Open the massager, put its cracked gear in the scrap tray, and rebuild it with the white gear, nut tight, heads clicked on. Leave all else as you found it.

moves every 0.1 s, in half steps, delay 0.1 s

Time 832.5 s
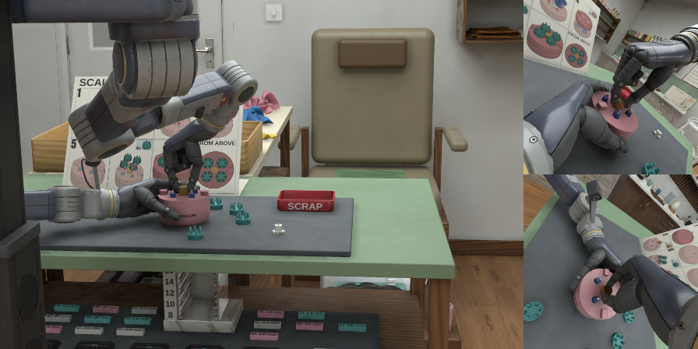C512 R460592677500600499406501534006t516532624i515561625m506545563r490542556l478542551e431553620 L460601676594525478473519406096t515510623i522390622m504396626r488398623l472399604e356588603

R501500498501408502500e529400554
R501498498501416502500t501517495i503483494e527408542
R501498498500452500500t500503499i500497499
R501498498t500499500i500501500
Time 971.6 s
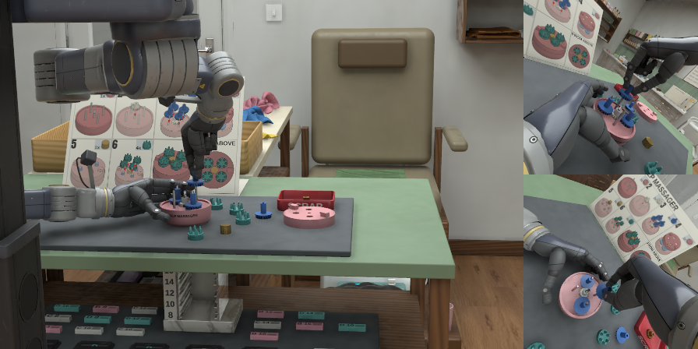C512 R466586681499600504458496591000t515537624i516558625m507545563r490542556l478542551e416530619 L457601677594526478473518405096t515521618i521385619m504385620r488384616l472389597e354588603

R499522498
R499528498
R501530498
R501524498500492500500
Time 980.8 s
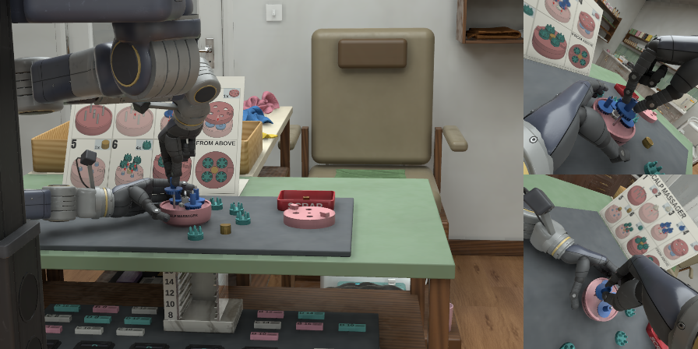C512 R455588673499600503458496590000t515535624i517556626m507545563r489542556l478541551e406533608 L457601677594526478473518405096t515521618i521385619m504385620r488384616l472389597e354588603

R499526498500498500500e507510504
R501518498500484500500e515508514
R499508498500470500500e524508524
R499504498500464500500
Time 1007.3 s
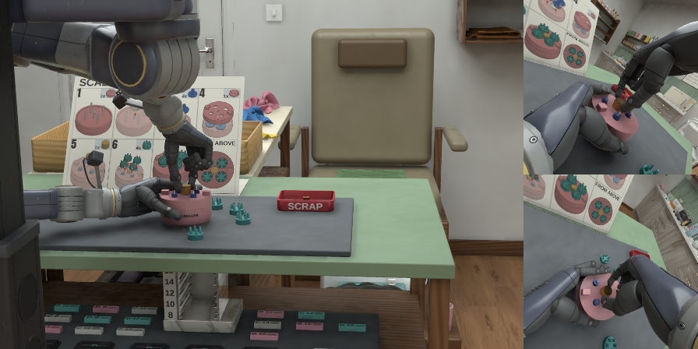C512 R461590676499600499551502586014t515526624i515567625m507543574r490540566l478539559e399511601 L461600676594525479473520406096t514511623i523394624m504399626r487400623l472403606e356588603

R501500498500438500500e525504534
R500500500500426500500
R502498499501416502500e538522551
R502498499501406502500 Li494508502m501513500
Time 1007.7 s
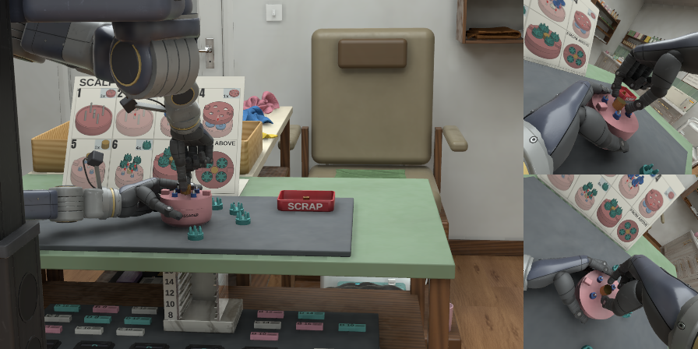C512 R461590676500600498503502600014t515526624i515567625m507543574r490540566l478539559e404510608 L461600676594525479473520406096t515510623i523393624m504398626r487400623l472403606e356588603

R502500499501396502500e569522569
R501500498501392502500
R501500498499392502500e583526563
R501502496499390502500
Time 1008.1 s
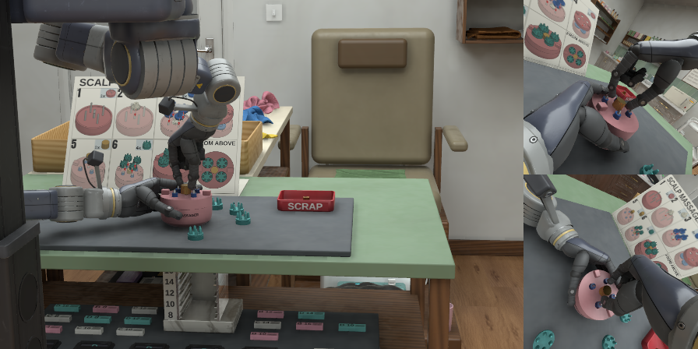C512 R461590677501600499432501574014t515526624i515567625m507543574r490540566l478539559e418515621 L461600676594525479473520406096t516510623i523393624m504398626r487400623l472403606e356588603

R501502496499390502500e575528542
R503502495499392502500 Lt497489502r502505501
R503500497499398502500
R501504496498424501500e542522515
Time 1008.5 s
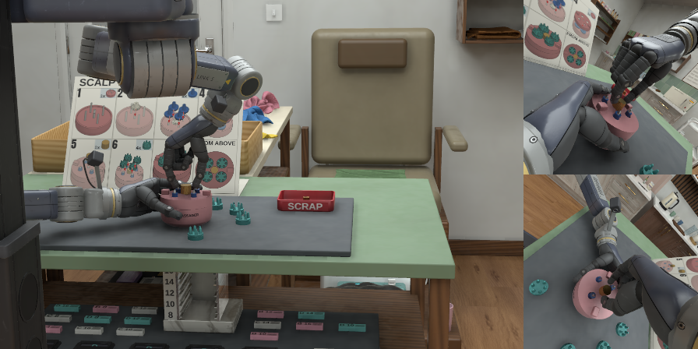C512 R461590677500600499400500501014t515526624i515567625m507543574r490540566l478539559e433522630 L461600676594525479473520406096t516510623i523393624m505398626r487400623l472403606e356588603

R501506496498456501500
R501502496501480502500 Lt497487502i495507502m500511501r502504501
hold
R499500498
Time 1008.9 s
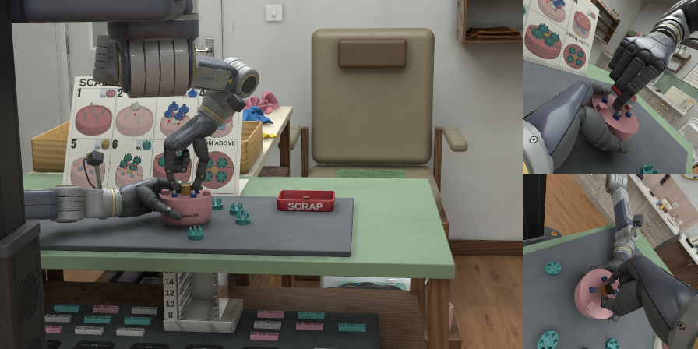C512 R461591676499600499404499471014t515526624i515567625m507543574r490540566l478539559e439525632 L461600676594525479473520406096t514511623i523394624m504398626r488400623l472403606e356588603

Rt501503500i500496500
R500500500t501504500
Ri500495500
Rt500503500i500495500
Rt500503501i500499500
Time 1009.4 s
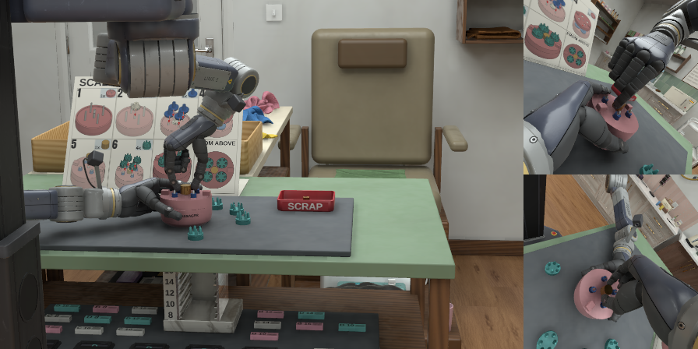C512 R461591676499600499404499471009t515530624i515564626m507543574r490540566l478539559e439525632 L461600676594525479473520406096t514510623i523394624m504398626r488400623l472403606e356588603

Rt500501500i500497499
Rt500505499i501493498m500500499r500500498l501500499 Lt499488502r502504501
Rt501510496i502488496m500500497r500500497l501500497
R501500498500508500500t501511496i502487496
R501500498499544498500t501512496i502486496m500500497r500500497l501500497
R502498499499582498500m500500497r500500497l501501497e463476488
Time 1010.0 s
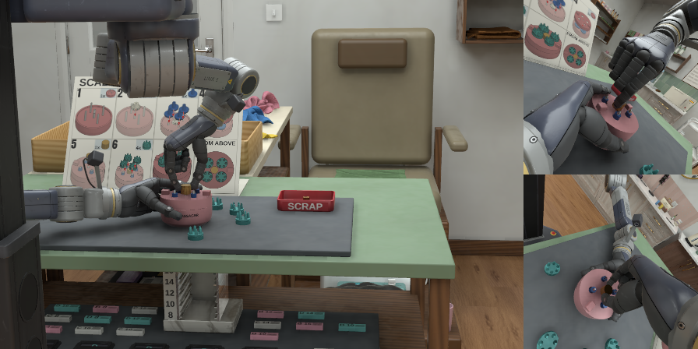C512 R461591676499600499404499473007t515531624i515562625m507544571r490540564l479539557e439525632 L461600676594525479473520406096t515510623i523394624m504398626r488399623l472403606e356588603

R502498499499600498500m500500497
R501498498499602498500m500500497r500500497l500500498e442470473
R501498498499602498500m500500497l500500498 L501508496
R502500499501602498500t502512497m500500497r500501497l500500498e436472461
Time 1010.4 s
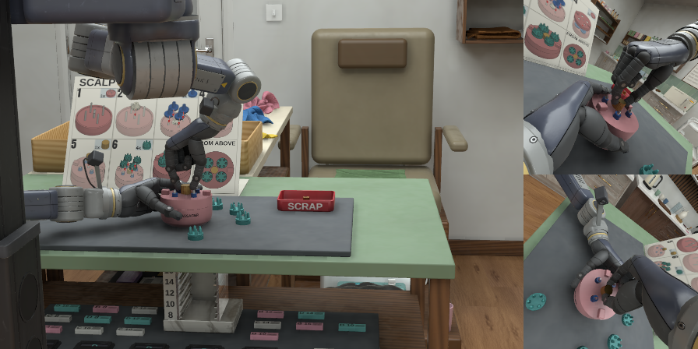C512 R461591676500600498409500541006t514531624i515561625m507544568r490540561l479540554e428519628 L461600676594525479473520406096t515510623i523394624m504398626r488399623l472403606e356588603

R501498498501602498500
R501498498499602498500m500500497r500501498l500501499e428478442
R501500498499602498500
R501498498499598498500m500501498r499501498l500501499e441478436
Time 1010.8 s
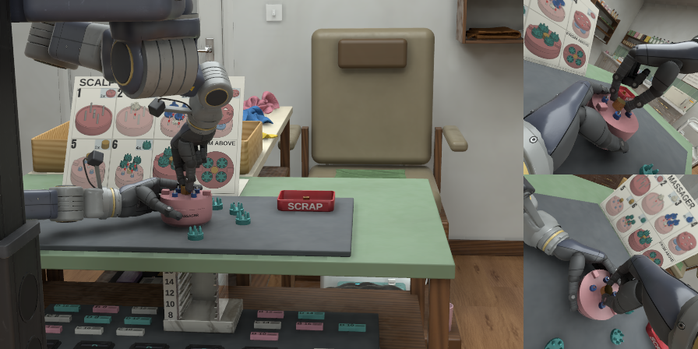C512 R461591676499600498464501593006t515531624i515561625m507544565r490541558l479540552e413514617 L461600676594525479473520406096t515510623i523394624m504398626r488399623l472403606e356587603

R501498498501582498500
R501498498499566498500e474468462
R500498500499558498500e481486470
R500498500499556498500e476516469
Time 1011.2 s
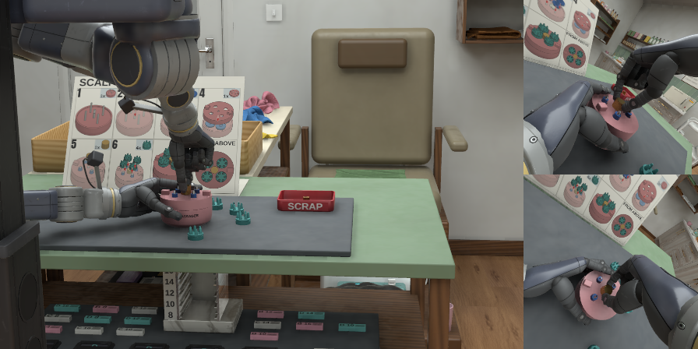C512 R461591676498600499527502596007t515532624i515562626m507545563r490542556l478541551e403508606 L461600676594525479473520406096t515510623i523394624m504398626r488399623l472403606e356588603

R499498498499554498500
R498500501498554499500
R500498500498556499500e483580478
R500498500500564500500e489612478
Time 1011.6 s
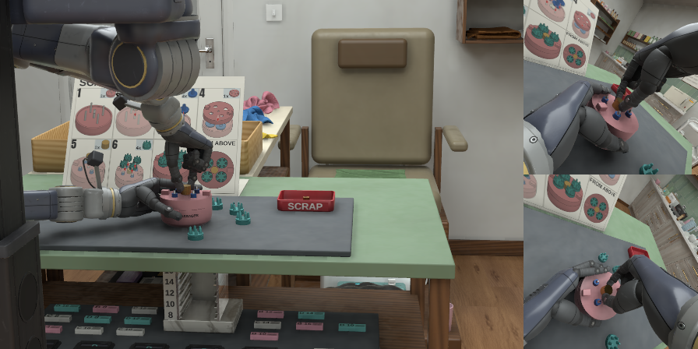C512 R461591676499600498564502577007t514532624i515562626m507545563r490542556l478541551e399514600 L461600676594525479473520406096t515510623i523394624m504398626r488399623l472403606e356588603

R500500500500576500500e508618493
R499500498500584500500
R501500498500594500500
R499500498500600500500 Lt500489502m500512500r501503500
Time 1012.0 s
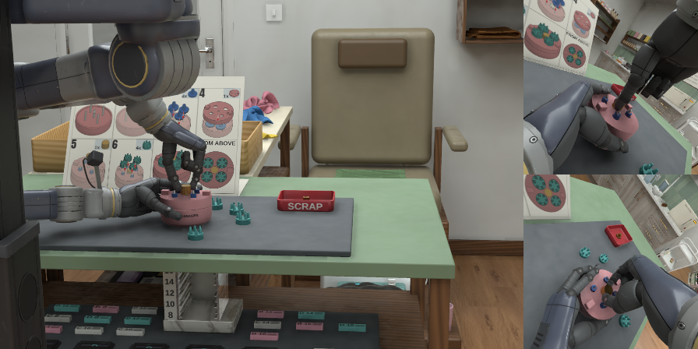C512 R461591676500600499595501532007t514532624i515562626m507545563r490542556l478541551e399535598 L461600676594525478473520406096t515510623i523394624m504398626r488399623l472403606e356588603

R501500498498604501500t504511497r500501499l500501500e559486580
R501498498498592501500t502507498i501491497r500501500e561468578
R501498498500552500500t500502500i500498500r500501500l501500500 Lr501504501
Rt499499500i500501500r500499500l500499500
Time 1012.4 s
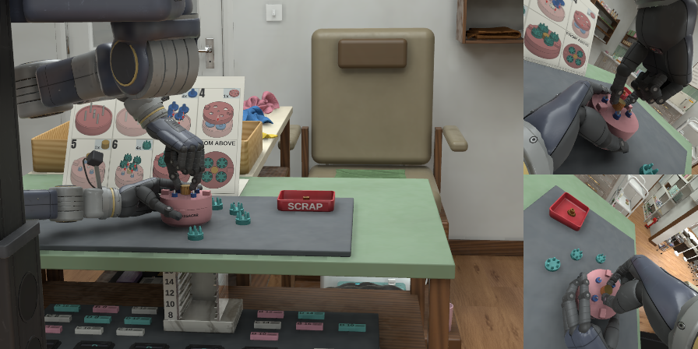C512 R461591676500600499592499460007t515531624i515562626m507545563r490542556l478542551e410534613 L461600676594525478473520406096t515510623i523394624m504398626r488399623l472403606e356588603

Rt500498500i500503500r500499500
R499500498t500497500i500504500
Rt500497500
Rt500498500i500503500m500500501r500500501l501500501
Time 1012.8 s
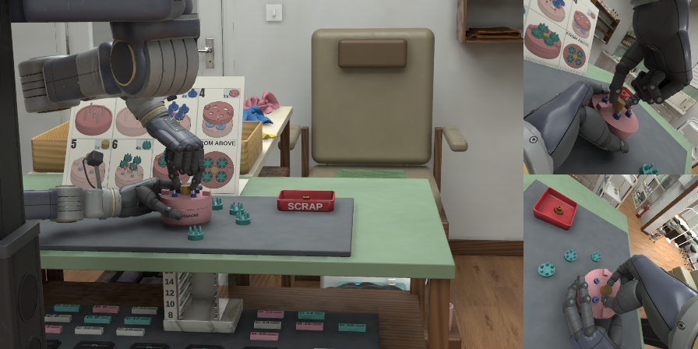C512 R461591676500600499589500454011t514529624i515565626m507545563r490541556l478541551e412533614 L461600676594525478473520406096t515510623i523394624m504398626r488399623l472403606e356588603

Rm500499505r500500503l501500503
Rm499498507r500499503l501499503
Rm499498508r500499507l501499506
Rm499500505r500499505l500499504
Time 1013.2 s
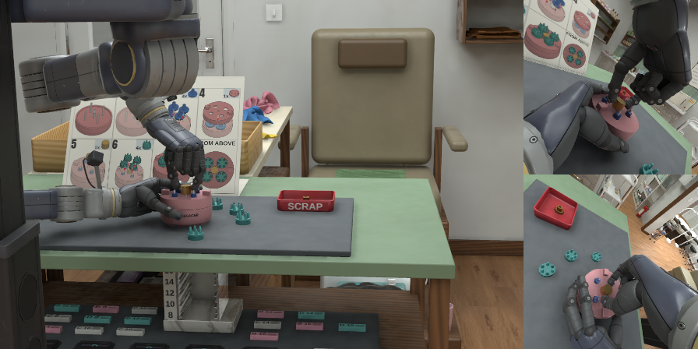C512 R461591676500600499589500454013t514527624i515568626m507543568r490541559l478540554e412533614 L461600676594525478473520406096t515510623i523394624m504398626r488399623l472403606e356588603

Rt501499500m500501504r500500504l500500503
Rm500500502r500500502l500500502
Rm500500502r500500502
Rr500500502
R501498498500496500500m500501501l500500501
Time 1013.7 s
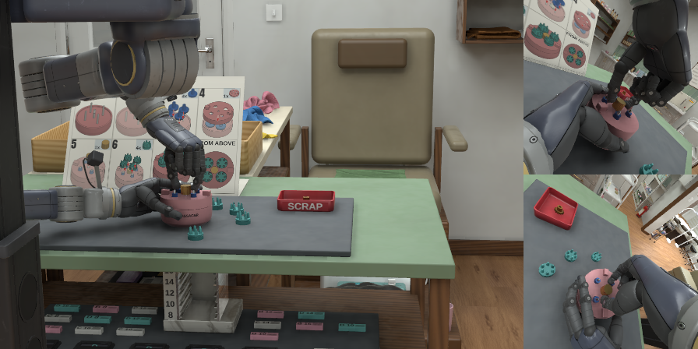C512 R461591676500600499589500454014t515526624i515568626m506543574r490540565l478539559e412533614 L461600676594525478473520406096t515510623i523394624m504398626r488399623l472403606e356588603

R501496498498484501500
R501494498498464501500e477498478 Lt498488502
R500496500501432502500
R499498498501404502500e447506432
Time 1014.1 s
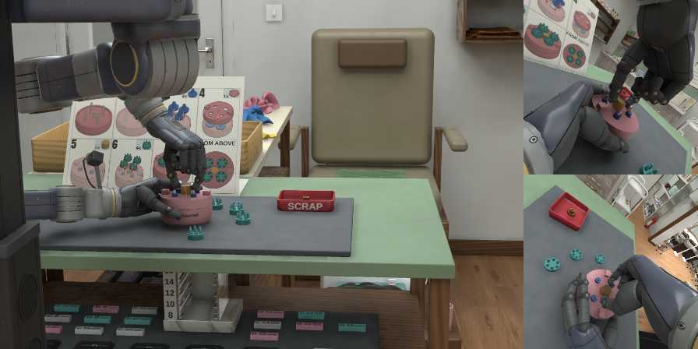C512 R461590676499600498596500473015t515526624i515568626m506544574r490540566l478539559e409533611 L461600676594525478473520406096t515510623i523394624m504398626r488400623l472403606e356588603

R501498498501394502500
R501498498502398501500e462468451
R502498499502414501500e476446474
R502498499502428499500
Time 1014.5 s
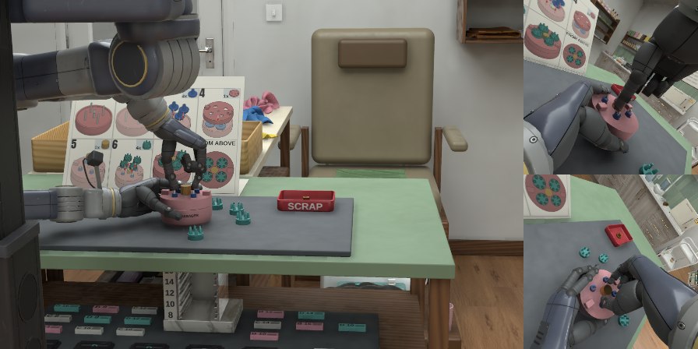C512 R461590676499600497588502547015t515526624i515568626m506544574r490540566l478539559e398530598 L461600676594525478473520406096t515510623i523394624m504398626r488399623l472403606e356588603

R502500499502434499500e500440508
R501500498502438499500e513426521
R503498497500442500500
R503498497500442500500
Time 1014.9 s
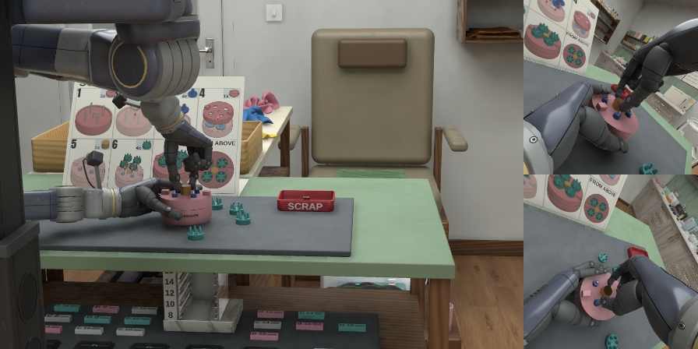C512 R461590676499600498556502583014t515526624i515568626m506544574r490540566l478539559e398516599 L461600676594525478473520406096t515510623i523394624m504398626r488399623l472403606e356588603

R503500497501438502500
R501500498501430502500e529506541
R502498499502420501500
R502498499502410501500e552520562
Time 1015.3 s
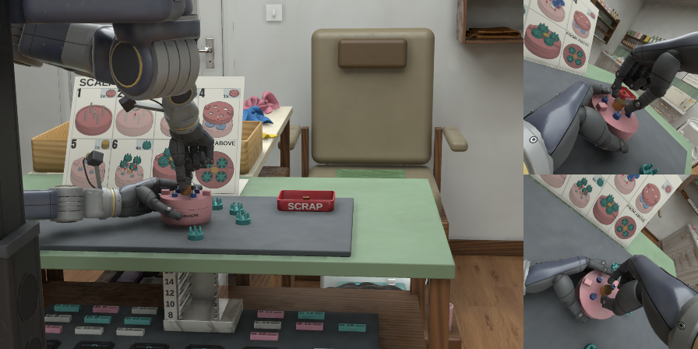C512 R461590676499600497509503600014t515526624i515568626m506544574r490540566l478539559e403512606 L461600676594525479473520406096t515510623i523394624m504398626r488399623l472403606e356588603

R502500499501400502500
R500500500501394502500e577520569
R501502498499392502500
R501498498499390502500e582524557
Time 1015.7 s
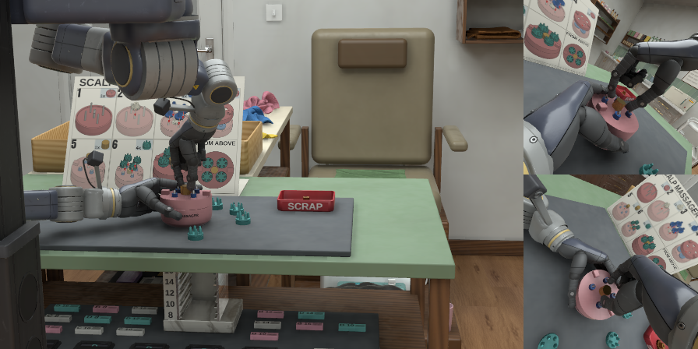C512 R461590676500600499439501579014t515526624i515567626m506544574r490540566l478539559e416517620 L461600676594525479473520406096t515510623i523394624m505398626r488399623l472403606e356588603

R501500496499390502500
R501502496499392502500e571528535
R501502496499394502500
R501502498499414502500
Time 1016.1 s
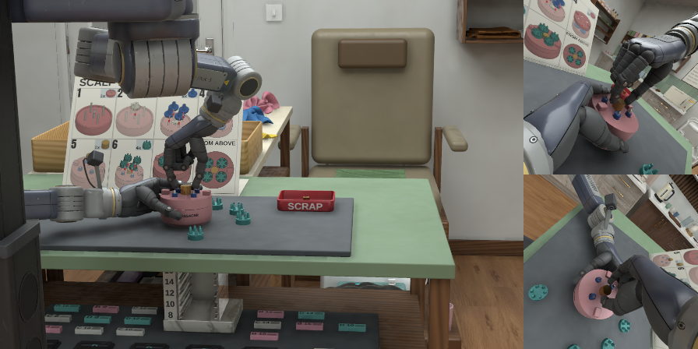C512 R461590676500600498400500508014t515526624i515568626m506544574r490540566l478539559e432522629 L461600676594525479473520406096t515510623i523394624m504398626r488399623l472403606e356588603

R501508496499444502500
R501506498501472502500
R501502498500490500500
hold
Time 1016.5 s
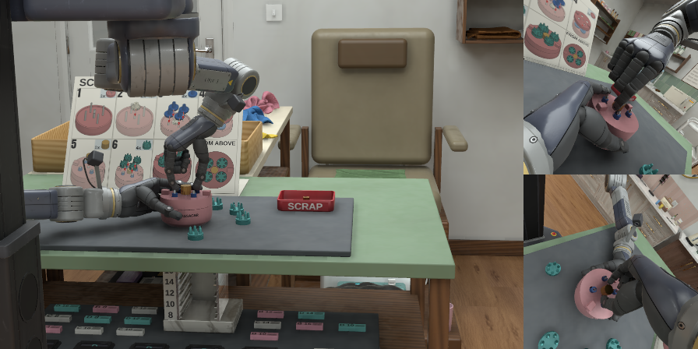C512 R461591676499600498404499471014t515526624i515568626m506544574r490540566l478539559e439527632 L461600676594525479473520406096t515510623i523394624m504398626r488399623l472403606e356587603

Ri500498499
Rt500504500i500494499
Ri500495500
hold
Rt500503500i500502500
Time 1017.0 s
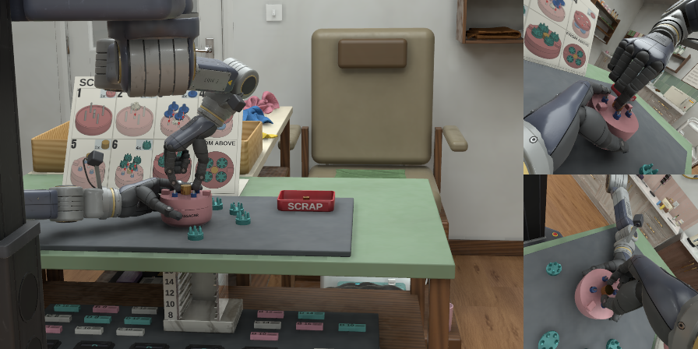C512 R461591676500600498404499471010t515529624i515564625m506544574r490540566l478539559e439527632 L461600676594525479473520406096t515510623i523394624m504398626r488399623l472403606e356587603

Rt500503500
Rt500501500i500496499
Rt500504499i501491499m500500498r500500498l501500499
Ri501492499m500500497r500500497l501500497
R500498500500528500500t500505499m500500497e491488498
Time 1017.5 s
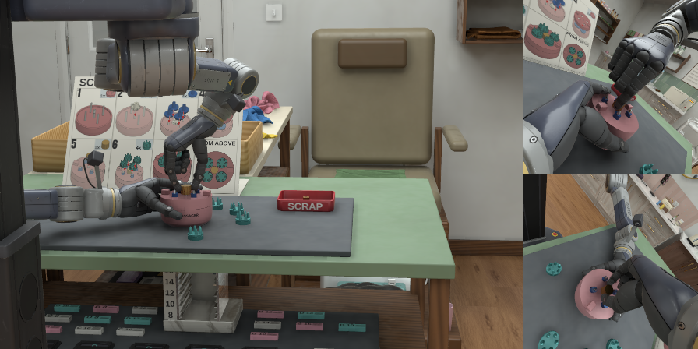C512 R461591676500600498404499471008t516531624i516563626m506544573r490540565l479539559e439527632 L461600676594525479473520406096t515510623i523394624m504398626r488399623l472403606e356587603

R500498500502570499500t500506498i500494498m500500497r500500497
R500500500501594498500m500500497r500500497l500500498e454474485
R500500500499602498500t501507498i501493498m500500497l500500498
R502498499499602498500t501508498i501491498m500500497r500500497l500501498e441472470
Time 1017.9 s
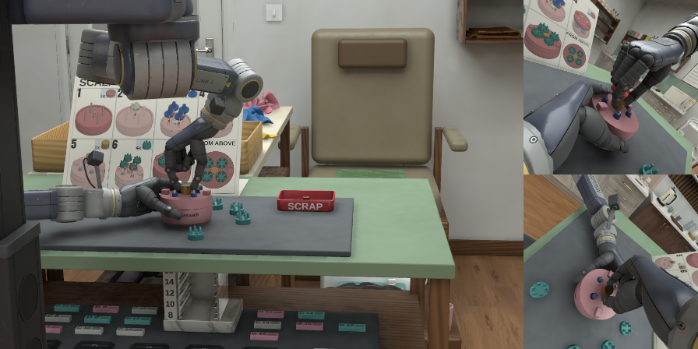C512 R461591676499600498403500524007t515531624i515562625m506544570r490540561l479540556e433523630 L461600676594525479473520406096t516510623i523394624m504398626r488399623l472403606e356588603

R502498499499602498500t501509498i501490498m500500497l501501498
R501500498499602496500t501510497i501489497m500500497r500501497l501501498e427478451
R501498498499602496500t502512497i502488496m500500497l500501498e427476444
R502498499501602496500i502487496m500500497r500501498
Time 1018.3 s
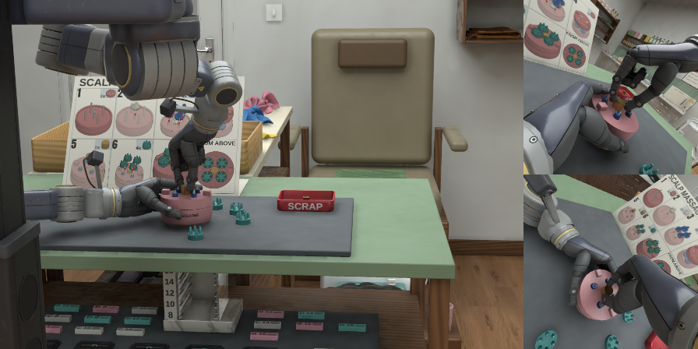C512 R461591676499600497449502586007t515531624i515562626m506544566r490541559l479541553e418518621 L461600676594525478473520406096t515510623i523394624m504398626r488399623l472403606e356588603

R502500499501602496500l500501498e434478432
R501498498499590498500m500501498r500501499
R501498498499570498500e472468460
R501500498499558496500e486464473
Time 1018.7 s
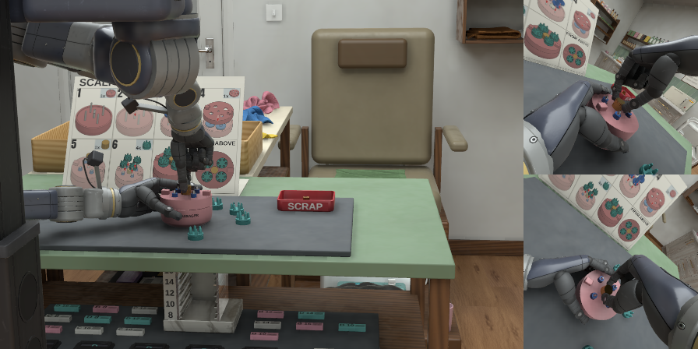C512 R461591676498600498517503599007t515532624i515562626m507545563r490542557l479542551e404512608 L461600676594525478473520406096t515510623i523394624m504398626r488399623l472403606e356588603

R499498498499556496500r499501499e484486474
R500498500499554498500
R500498500499552498500
R500498500499552498500e478576475
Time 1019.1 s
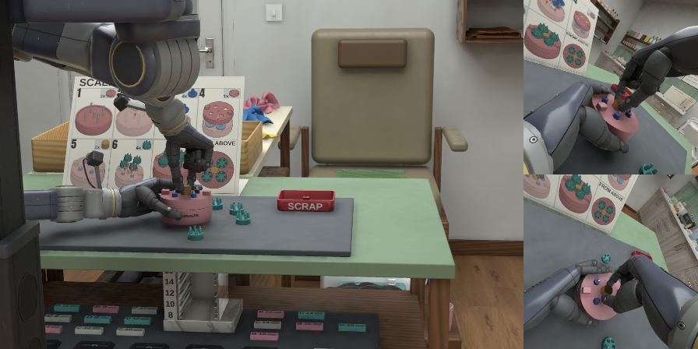C512 R461591676499600498556502583007t515532624i515562626m507545563r490542556l478542551e401509602 L461600676594525479473520406096t515510623i523394624m504398626r488399623l472403606e356588603

R500500500499556498500t501510497i502488496e482608474
R499498498499568498500t501509497i502489496e499620484
R501500498500578500500t502510497i502488496e518602505
R501500498500588500500t502511497i502486496
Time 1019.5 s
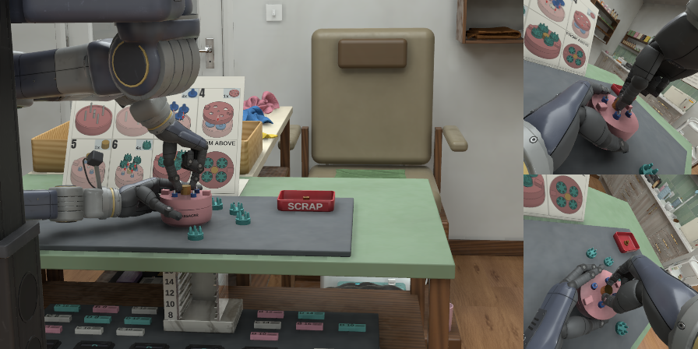C512 R461591676500600498587501549007t515532624i516562626m507545563r490542556l478542551e397529596 L461600676594525478473520406096t515510623i523394624m504398626r488399623l472403606e356588603

R501500498500598500500
R499500498498602499500e551492574
R499500498498604499500t502510497i502487495
R501498498500576500500t501505499i501494498
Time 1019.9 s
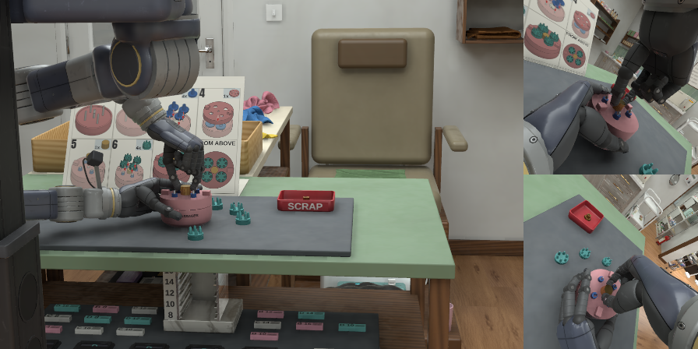C512 R461591676500600498597500477007t515532624i516562626m507545563r490542556l478542551e405536606 L461600676594525478473520406096t515510623i523394624m504398626r488399623l472403606e356588603

R501498498500534500500t500499500i500501500
Rt500499500i500502500
Rt500498500i499503500
Rt500496500i499503500
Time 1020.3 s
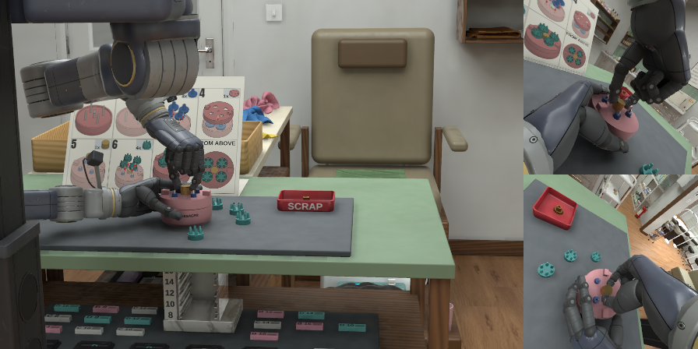C512 R461591676500600498589499454010t515530624i516564626m507545563r490542556l478542551e412535614 L461600676594525478473520406096t515510623i523394624m504398626r488399623l472403606e356588603

Ri499503500
Rt500498500i500503500m500500502r500499502l500499501
Rm500497504r501497503l501497503
Rm500500505r500498506l501498505
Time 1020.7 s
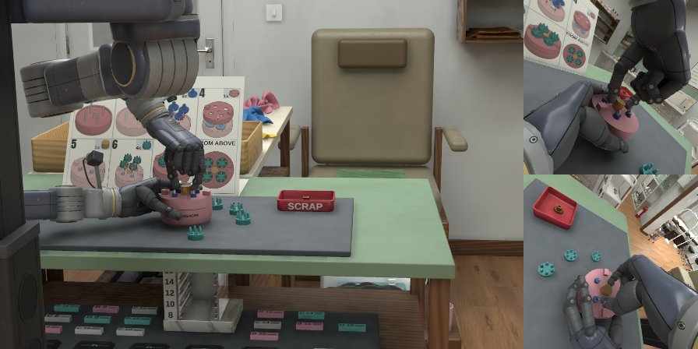C512 R461591676500600498589499454015t515527624i515567626m507545564r490542557l478541551e412535615 L461600676594525478473520406096t515510623i523394624m504398626r488399623l472403606e356588603

Rm500498505r500499504l500499503
Ri500499500m500500506r500500503l500500502
Rm500500505r500500502l500500502
Rm500501505r500500502
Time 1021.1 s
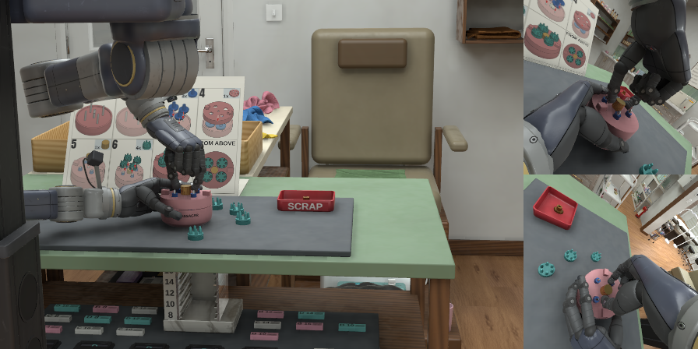C512 R461591676500600498589499454014t515527624i515568626m507543570r490540562l478539555e412535615 L461600676594525478473520406096t515510623i523394624m504398626r488399623l472403606e356588603

Rm500500502r500500502
Rm500500502r500500502l500500502
R501498498501492502500r500500502
R501494498501478502500r500500502l500500502e483496484
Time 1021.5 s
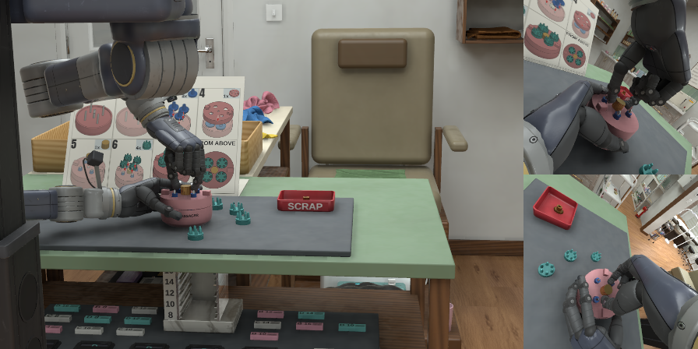C512 R461591676500600498589499455014t515527624i515567626m507543574r490540564l478539558e412535615 L461600676594525478473520406096t515510623i523394624m504398626r488399623l472403606e356588603

R499494498502450501500
R499498498502418501500e448510436
R499498498502400501500
R501498498501394502500e456492436
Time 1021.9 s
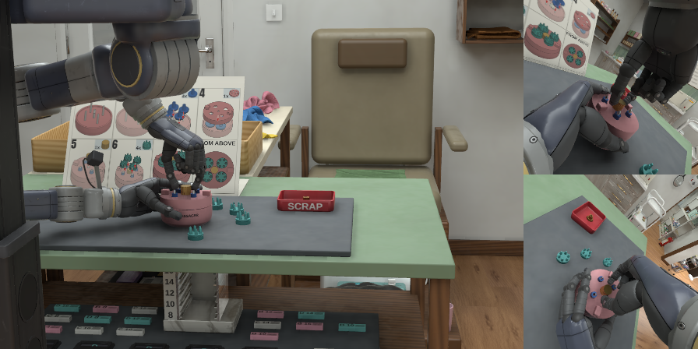C512 R461590676498600498600502500014t515527624i515567626m507543574r490540566l478539559e405535606 L461600676594525478473520406096t515510623i523394624m504398626r488399623l472403606e356588603

R501498498502402499500e466466456
R502498499502418499500
R501500498502428499500
R501500498502432501500e503434516
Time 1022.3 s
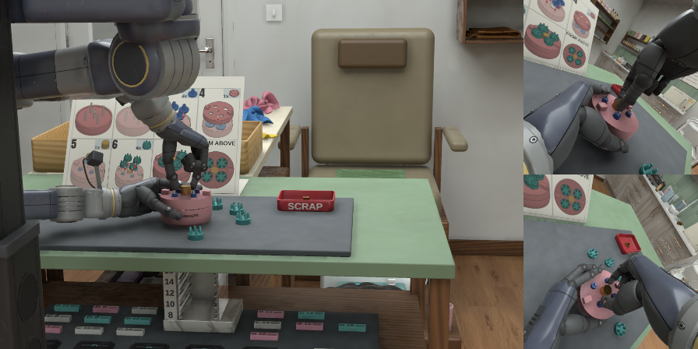C512 R461590676499600498577502563014t515527624i515567626m507543574r490540566l478539559e397530596 L461600676594525478473520406096t515510623i523394624m504398626r488399623l472403606e356588603

R501500498501434502500
R503500497500436500500t500499500
R503500497502436499500 Li496507502
R502500499502426499500e528516540
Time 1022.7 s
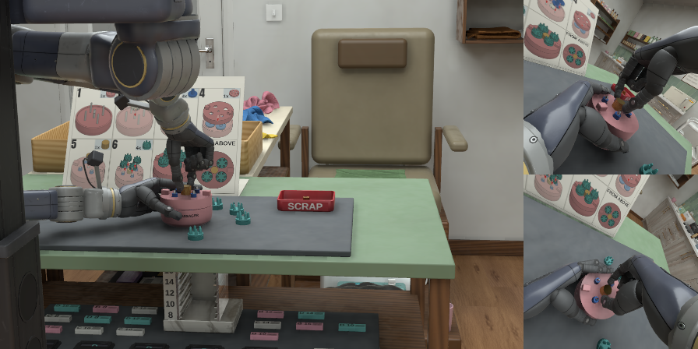C512 R461590676499600498538502592014t515527624i515567626m507543574r490540566l478539559e399519600 L461600676594525478473520406096t515510623i523394624m504398626r488399623l472403606e356588603

R502498499502416499500e541516554
R502498499501408502500
R500500500501400502500e570522573
R502502499501394502500
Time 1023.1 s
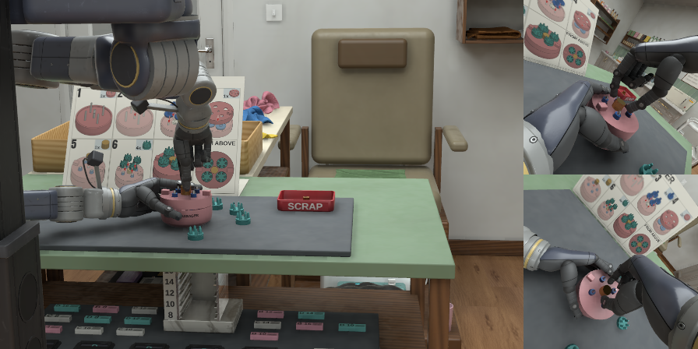C512 R461590676500600498475502597014t515527624i515567626m507543574r490540566l478539559e406522611 L461600676594525478473520406096t515510623i523394624m504398626r488399623l472403606e356588603

R501500498501390504500e585522567
R501500496499390504500
R501500496499392502500e578520546
R501502496499392502500
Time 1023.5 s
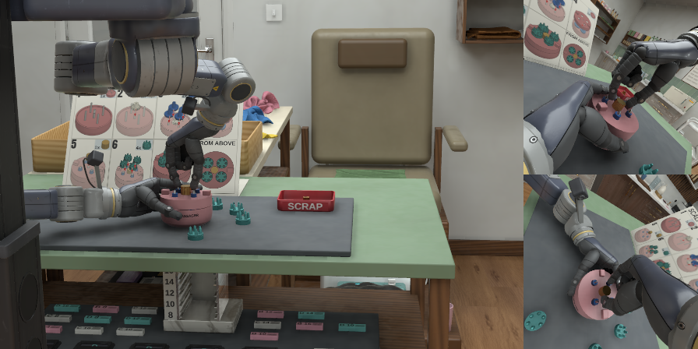C512 R461590676499600499412500548014t515527624i515567626m507543574r490540566l478539559e423527624 L461600676594525478473520406096t515510623i523394624m504398626r488399623l472403606e356587603

R501500498499392502500e572508533
R503504497498412501500e555494523
R501506498501444502500
R499504496501472502500
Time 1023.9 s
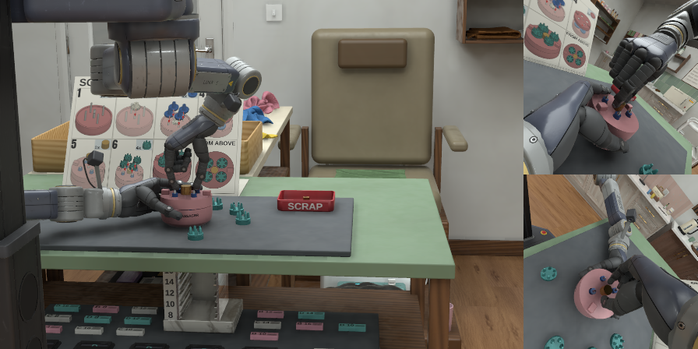C512 R461591676499600498402499479014t515527624i515567626m507543574r490540566l478539559e437529631 L461600676594525479473520406096t515510623i523394624m505398626r488399623l472403606e356588603

R501502498
hold
Ri499498499
R499500498t500504501i500494500
Rt500504500
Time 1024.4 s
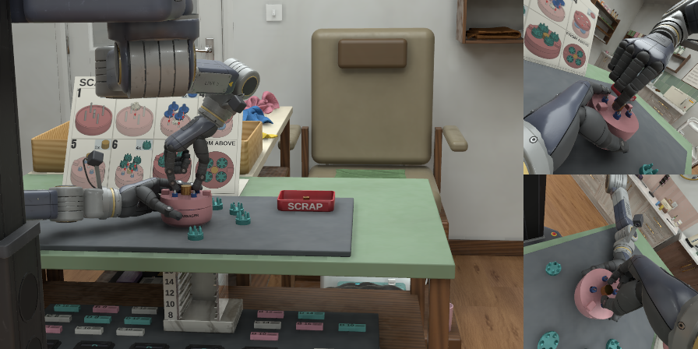C512 R461591676499600498404498471013t515527624i515567626m507543574r490540566l478539559e439530632 L461600676594525479473520406096t515510623i523394624m505398626r488399623l472403606e356588603

Rt500505500
Rt500506500i500499500
Rt501504499i501494498
Rt501508498i502489497m500500497r500501498l501500499
Rt501513496i502485495r500500497l501500497
Rt501513496m500500497
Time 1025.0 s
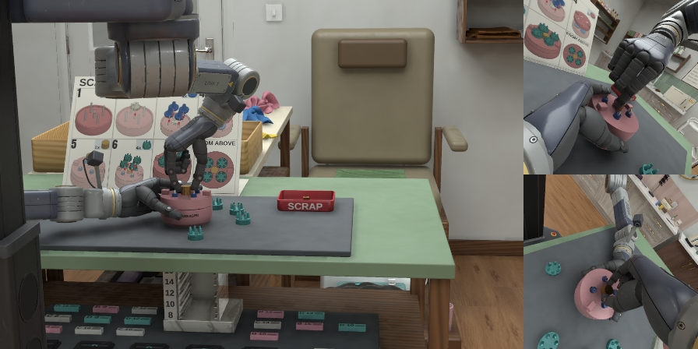C512 R461591676499600498404498472007t515530625i516562626m507544574r490540566l478539559e439530631 L461600676594525479473520406096t515510623i523394624m505398626r488399623l472403606e356588603

R500500500500526500500t501514496i502486496m500500497r500500497
R500498500499568498500t501509497i502490497m500500497r500500497l501500498e468484491
R500498500499596498500t500506498i501493498m500500497l500500498
R500500500499602498500m500500497r500500497l500500498e443476477
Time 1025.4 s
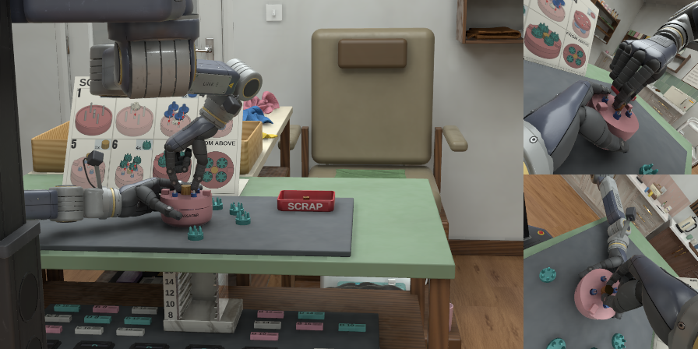C512 R461591676499600498400499495007t515531624i516562626m507544570r490540562l479539556e435529630 L461600676594525478473520406096t516510623i523394624m505398626r488399623l472403606e356588603

R502498499499602498500t501509498i501491498m500500497l500500498
R501498498499602498500t501510497i501490497m500500497r500501497l500501498e430474460
R501498498499602498500t502512497i502489497m500500497
R501500498499602498500t502512497i502487496m500500497l500501498e424480441
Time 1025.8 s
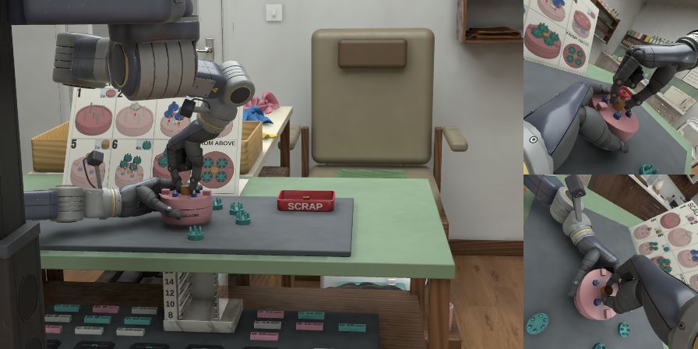C512 R461591676499600498426500567007t514531624i516561626m507544566r490540559l479540553e421523624 L461600676594525478473520406096t516510623i523394624m505398626r488399623l472403606e356588603

R502498499499602496500t503514496i502486495m500501498r499501498e427478436
R501498498499602496500l500501499e433476430
R501498498499592498500m500501499l500501499
R501498498499576498500r500502499e468464457
